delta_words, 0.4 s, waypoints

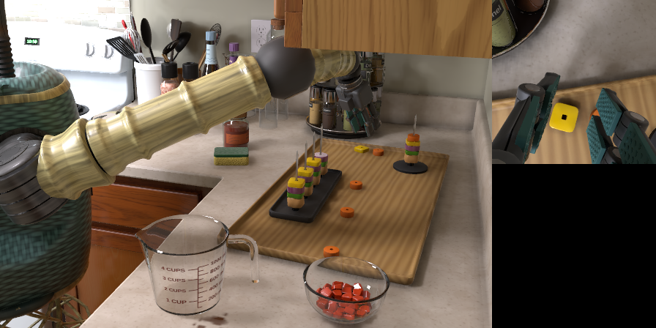R 339 489 1604, 37 87 33, 67 0 -75, 40. Base. Camera 1490, 0 36 93, 100 0 0

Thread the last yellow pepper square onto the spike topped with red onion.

R right 3 down 49 away 4 tipaway 0 B500500500
